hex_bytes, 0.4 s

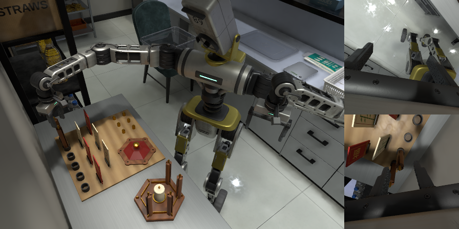R -475 781 770, 1 100 0, -27 0 -96, 48. L 349 656 612, 0 100 0, -88 0 48, 110. Base. Camera 1010, 2 69 72, 100 -3 0

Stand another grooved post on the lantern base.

6ED77593B8017E774B914800800800800800800000800800800
